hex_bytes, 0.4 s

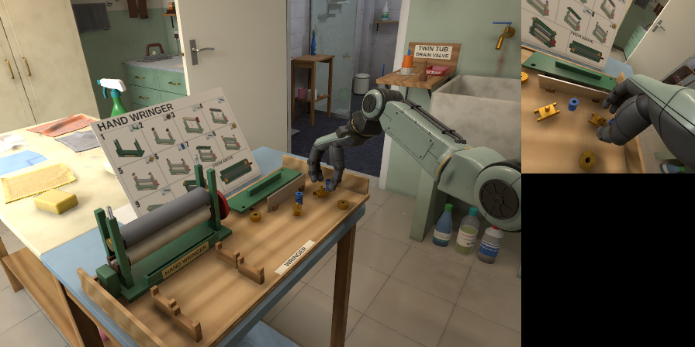R 155 445 837, -12 99 -7, -50 0 87, 42, tips 19 25 149, 31 86 150, 8 87 150, -13 48 80. Base. Camera 1282, -2 45 89, 100 4 0

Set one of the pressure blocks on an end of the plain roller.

8467FC942800800800B3180882B7FE8007DB7FD8007F17FE80080D7FF800800800
